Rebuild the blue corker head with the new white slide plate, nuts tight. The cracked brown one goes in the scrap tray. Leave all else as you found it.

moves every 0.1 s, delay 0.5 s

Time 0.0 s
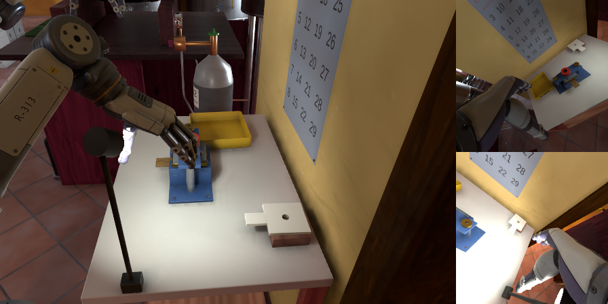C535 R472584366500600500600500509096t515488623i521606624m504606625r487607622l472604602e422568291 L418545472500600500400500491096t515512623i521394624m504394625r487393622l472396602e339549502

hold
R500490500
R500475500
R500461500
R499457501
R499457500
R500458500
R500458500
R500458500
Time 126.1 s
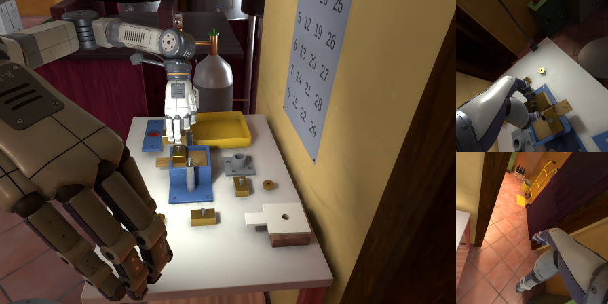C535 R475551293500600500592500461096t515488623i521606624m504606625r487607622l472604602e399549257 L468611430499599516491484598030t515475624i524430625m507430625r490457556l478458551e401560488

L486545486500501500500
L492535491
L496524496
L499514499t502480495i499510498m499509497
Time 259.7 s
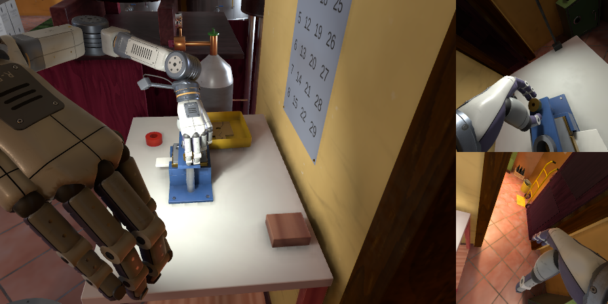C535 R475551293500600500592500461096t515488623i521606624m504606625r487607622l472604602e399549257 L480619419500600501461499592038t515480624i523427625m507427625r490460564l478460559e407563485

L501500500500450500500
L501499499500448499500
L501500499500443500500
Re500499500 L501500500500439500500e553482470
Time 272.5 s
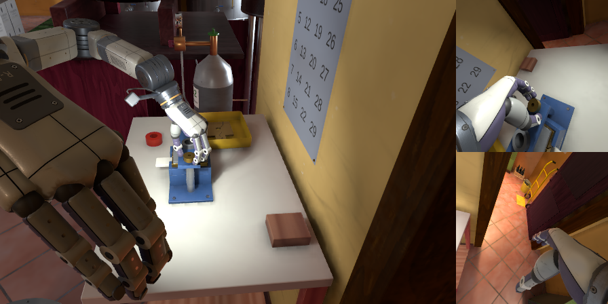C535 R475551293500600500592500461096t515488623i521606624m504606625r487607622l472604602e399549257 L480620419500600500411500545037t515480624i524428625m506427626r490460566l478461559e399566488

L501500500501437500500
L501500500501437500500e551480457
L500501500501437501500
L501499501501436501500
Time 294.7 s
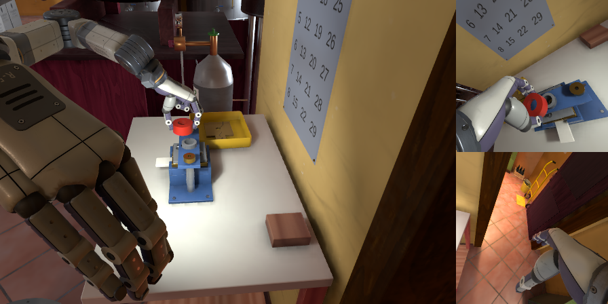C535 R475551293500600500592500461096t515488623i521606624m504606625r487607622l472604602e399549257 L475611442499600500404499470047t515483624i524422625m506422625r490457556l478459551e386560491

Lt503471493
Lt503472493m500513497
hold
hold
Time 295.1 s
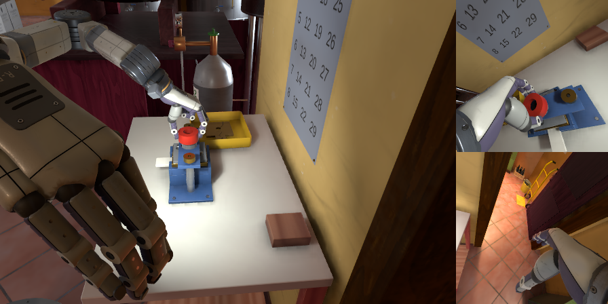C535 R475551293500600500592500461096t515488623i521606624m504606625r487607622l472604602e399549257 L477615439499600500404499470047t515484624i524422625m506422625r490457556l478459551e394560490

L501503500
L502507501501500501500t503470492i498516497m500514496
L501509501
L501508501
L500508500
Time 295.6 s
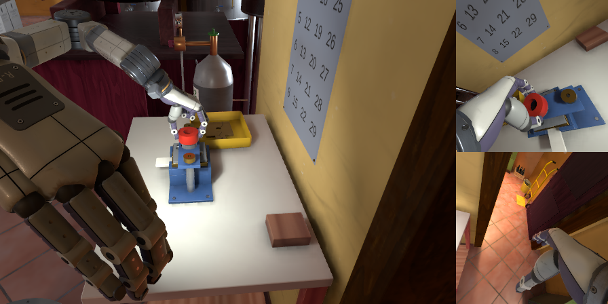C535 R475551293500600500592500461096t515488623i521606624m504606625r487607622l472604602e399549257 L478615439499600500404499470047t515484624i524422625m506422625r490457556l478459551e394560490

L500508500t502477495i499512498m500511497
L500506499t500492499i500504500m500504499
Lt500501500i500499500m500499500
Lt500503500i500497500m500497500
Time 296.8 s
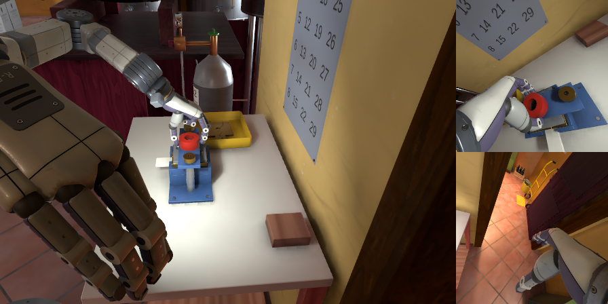C535 R475551293500600500592500461096t515488623i521606624m504606625r487607622l472604602e399549257 L478620439498600501404499470059t515490625i524415626m506416625r490457556l478459551e395560489

L499470501r500500502
L496462504r500500502l501500502
L491456508m500499500
L485454514e482503505
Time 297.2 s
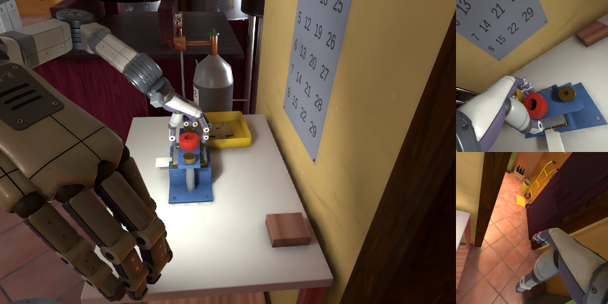C535 R475551293500600500592500461096t515488623i521606624m504606625r487607622l472604602e399549257 L478619439498600501404499470073t515498625i524410626m506410625r490459562l478460556e395560489

L479457518r500501501e476506506
L476463520
L477469520
L482476516
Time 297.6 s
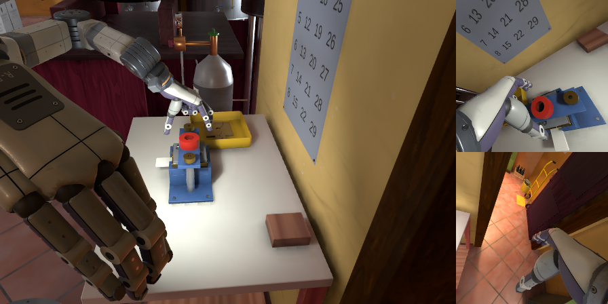C535 R475551293500600500592500461096t515488623i521606624m504606625r487607622l472604602e399549257 L477609439499600501404499470096t515512623i523394624m506394625r490459565l478460558e394560490

L488484511
L493491506
L497496503
hold
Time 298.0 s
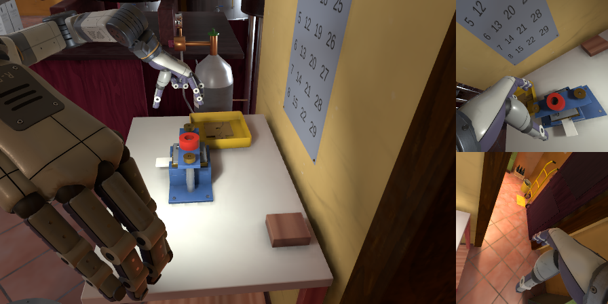C535 R475551293500600500592500461096t515488623i521606624m504606625r487607622l472604602e399549257 L470592445499600501404499470096t515512623i523394624m506394625r490460566l479460559e385562491

hold
hold
hold
hold
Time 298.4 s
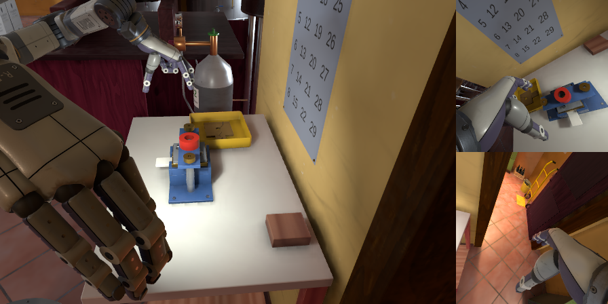C535 R475551293500600500592500461096t515488623i521606624m504606625r487607622l472604602e399549257 L464585450499600501404499470096t515512623i523394624m506394625r490460566l479460559e380562492

hold
hold
hold
hold
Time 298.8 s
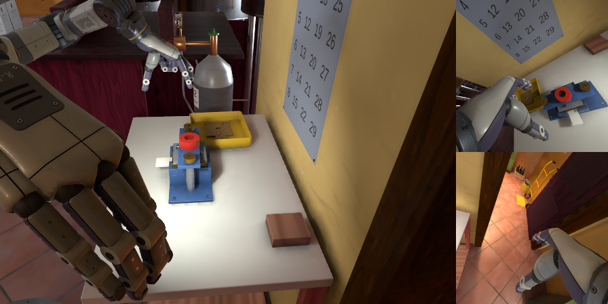C535 R475551293500600500592500461096t515488623i521606624m504606625r487607622l472604602e399549257 L464585450498600501404499470096t515512623i523394624m506394625r490460566l479460559e379562492

hold
hold
hold
hold
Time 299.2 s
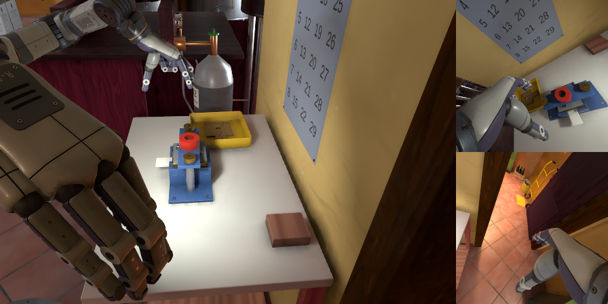C535 R475551293500600500592500461096t515488623i521606624m504606625r487607622l472604602e399549257 L464585450498600501404499470096t515512623i523394624m506394625r490460566l479460559e379562492

hold
hold
hold
hold
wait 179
done
